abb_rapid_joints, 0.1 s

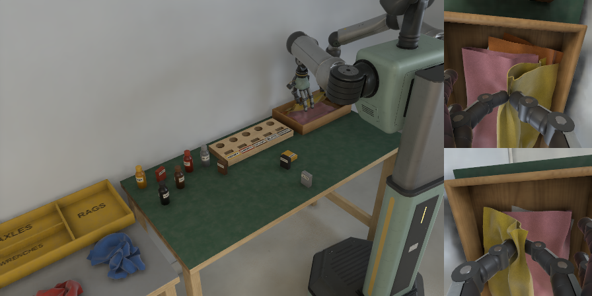R joints 100 22 -125 74 -56 12 -44, 657 -191 100, 12 2 -99, -98 -15 -12, 0, tips 0 -10 145, 23 77 145, 0 7 148, -23 78 145. L joints 97 -6 -124 57 -62 20 -15, 641 -7 108, 7 1 -100, 99 15 7, 0, tips 0 -1 143, 23 -78 145, 0 -19 146, -23 -78 145. Torso joints 775. Base. Camera -825 1104 1083, 75 -34 -57, -45 -89 -6
T_ROB_R: MoveAbsJ [99.6,21.8,-125.5,73.7,-56.5,12.1,-43.8], vmax, fine, tool0;
T_ROB_R: g_MoveTo 0.0;
T_ROB_R: Set_thumb [0.0,-10.1,145.4];
T_ROB_R: Set_index [23.0,77.3,144.7];
T_ROB_R: Set_middle [0.0,6.8,148.4];
T_ROB_R: Set_ring [-23.0,77.9,144.6];
T_ROB_L: MoveAbsJ [97.3,-5.6,-124.5,57.0,-61.9,20.3,-14.7], vmax, fine, tool0;
T_ROB_L: g_MoveTo 0.0;
T_ROB_L: Set_thumb [0.0,-1.2,143.4];
T_ROB_L: Set_index [23.0,-77.9,144.9];
T_ROB_L: Set_middle [0.0,-18.6,145.6];
T_ROB_L: Set_ring [-23.0,-77.7,144.7];
Set_torso [775.4];
Set_base [0.0,0.0,0.0];

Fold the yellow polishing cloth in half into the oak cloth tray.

T_ROB_R: MoveAbsJ [99.1,22.9,-125.4,76.0,-57.6,12.3,-43.1], vmax, fine, tool0;
T_ROB_R: Set_thumb [0.0,1.2,140.5];
T_ROB_R: Set_index [23.0,77.4,144.7];
T_ROB_R: Set_middle [0.0,-10.8,139.5];
T_ROB_R: Set_ring [-23.0,77.5,144.8];
T_ROB_L: MoveAbsJ [96.6,-4.4,-123.2,60.5,-62.2,19.1,-13.0], vmax, fine, tool0;
T_ROB_L: Set_thumb [0.0,-6.6,141.2];
T_ROB_L: Set_index [23.0,-77.8,145.0];
T_ROB_L: Set_middle [0.0,-8.9,142.6];
T_ROB_L: Set_ring [-23.0,-77.5,144.8];
